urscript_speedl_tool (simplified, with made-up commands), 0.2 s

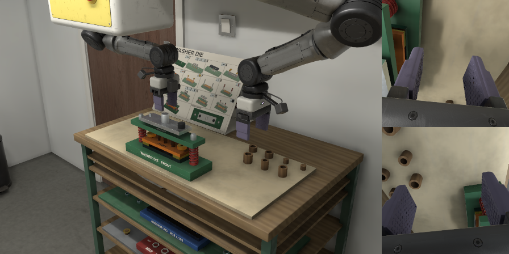R 170 455 1040, 0 100 0, -69 0 -72, 80. L -94 476 1317, 0 100 0, 69 0 72, 50. Base. Camera 635, 0 39 92, 100 1 0

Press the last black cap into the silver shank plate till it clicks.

right: speedl(in_tool([0.000, 0.000, 0.000, 0.00, 0.00, 0.00]), a=5)
right: rq_move(38)
left: speedl(in_tool([0.199, 0.111, 0.136, 0.00, 0.00, 0.00]), a=5)
left: rq_move(119)
set_base([0.000, 0.000, 0.00])
